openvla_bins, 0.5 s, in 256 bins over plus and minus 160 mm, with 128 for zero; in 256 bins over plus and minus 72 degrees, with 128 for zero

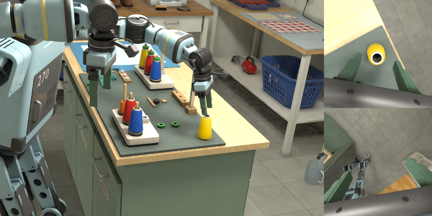R -160 -39 1244, -8 90 42, -17 41 -90, 110. L 179 1 1897, 15 93 34, -35 37 -86, 64. Base. Camera 936, 8 -90 -42

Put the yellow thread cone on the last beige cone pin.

128 128 128 128 128 128 255 126 157 142 128 128 128 90 128 128 128
